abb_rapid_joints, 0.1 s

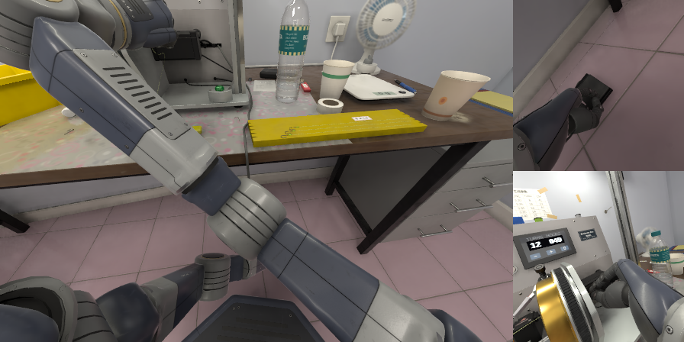R joints -56 98 -21 41 133 84 -82, 524 265 914, 77 48 -42, 63 -66 41, 0, tips 15 42 125, 24 48 125, 7 48 126, -10 42 57, -22 41 52. L joints -31 38 -62 11 -4 -25 86, 488 -55 35, -4 0 -100, -99 12 4, 0, tips 33 -78 94, 29 -110 121, 5 -41 64, -9 -38 59, -22 -38 54. Torso joints 77. Base. Head 6 43. Camera 114 9 944, 73 7 -68, 10 -100 0
T_ROB_R: MoveAbsJ [-56.3,97.6,-21.0,41.4,133.5,84.4,-81.8], vmax, fine, tool0;
T_ROB_R: g_MoveTo 0.0;
T_ROB_R: Set_thumb [15.5,42.1,124.7];
T_ROB_R: Set_index [23.9,48.0,124.9];
T_ROB_R: Set_middle [7.0,47.8,125.9];
T_ROB_R: Set_ring [-10.2,42.5,57.5];
T_ROB_R: Set_little [-21.7,41.4,52.2];
T_ROB_L: MoveAbsJ [-30.6,37.8,-62.4,10.7,-4.0,-24.6,85.7], vmax, fine, tool0;
T_ROB_L: g_MoveTo 0.0;
T_ROB_L: Set_thumb [32.8,-78.0,94.3];
T_ROB_L: Set_index [28.7,-109.9,121.4];
T_ROB_L: Set_middle [5.3,-40.7,64.2];
T_ROB_L: Set_ring [-9.5,-37.8,59.2];
T_ROB_L: Set_little [-21.8,-38.0,54.3];
Set_torso [77.5];
Set_base [0.0,0.0,0.0];
Set_head [5.6,42.9];

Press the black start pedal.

T_ROB_R: MoveAbsJ [-56.3,97.6,-21.0,41.3,133.5,84.4,-81.8], vmax, fine, tool0;
T_ROB_R: Set_thumb [16.0,51.2,121.6];
T_ROB_R: Set_index [22.5,44.1,123.4];
T_ROB_R: Set_middle [6.2,43.7,124.1];
T_ROB_R: Set_ring [-10.6,42.0,57.1];
T_ROB_R: Set_little [-21.3,41.4,52.1];
T_ROB_L: MoveAbsJ [-31.1,38.0,-61.4,9.6,-1.8,-24.3,83.0], vmax, fine, tool0;
T_ROB_L: Set_thumb [32.8,-77.9,94.3];
T_ROB_L: Set_index [28.8,-109.6,121.8];
T_ROB_L: Set_middle [5.3,-40.7,64.1];
T_ROB_L: Set_ring [-9.4,-37.0,59.8];
T_ROB_L: Set_little [-22.1,-37.5,54.9];
Set_base [0.2,-0.1,0.0];
